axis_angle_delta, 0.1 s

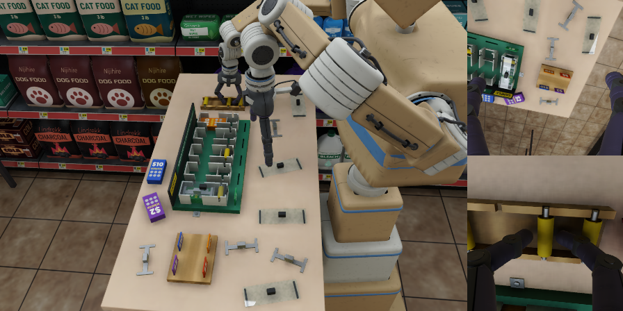R 437 -478 23, 8 -1 -100, -99 13 -8, 24, tips 0 -21 146, 0 19 147. L 342 143 411, 0 0 -100, -18 98 0, 126, tips 0 75 146, 0 -74 147. Base. Camera 376 805 1051, 3 -69 -72, -100 1 -6

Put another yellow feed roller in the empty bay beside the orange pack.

right position: 0.0 0.0 -0.1; rotation: -0.32 -0.92 -0.22 0.1; gripper: 1.5; thumb: 0.0 0.5 0.0; index: 0.0 -0.5 0.0
left position: 0.0 0.0 0.0
base: 0.0 0.0 0.0
